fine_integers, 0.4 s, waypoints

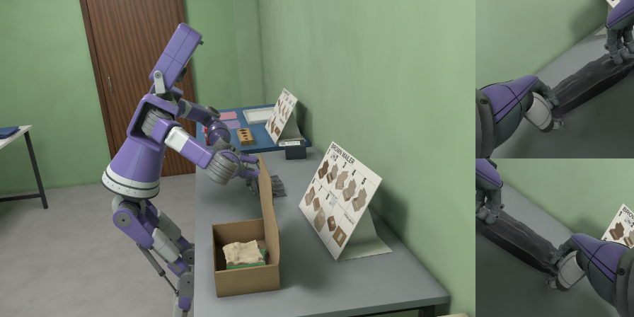R 442 -61 27, 21 1 -98, 98 1 21, 30, tips 15 24 124, 21 69 126, 4 69 125, -13 70 122. L 440 116 26, 21 0 -98, -98 -1 -21, 30, tips 15 -25 124, 21 -69 125, 4 -69 126, -13 -70 122. Base. Camera 279 -1770 779, 4 94 -33, 99 -8 -9
44233,-6051,2700,21078,21209,2265,3041,1527,2383,12416,2097,6929,12556,385,6920,12482,-1252,6991,12184,43989,11618,2625,-21210,21030,-2203,2970,1493,-2457,12418,2102,-6935,12547,415,-6918,12557,-1252,-6967,12183,0,0,0

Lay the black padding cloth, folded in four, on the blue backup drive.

44011,-6181,7060,20735,22075,1709,3111,1528,2395,12416,2103,6970,12571,382,6896,12485,-1288,6984,12219,43991,11781,7018,-20940,21809,-1769,3077,1451,-2372,12477,2095,-6959,12566,416,-6954,12502,-1262,-7010,12158,-12,-9,0
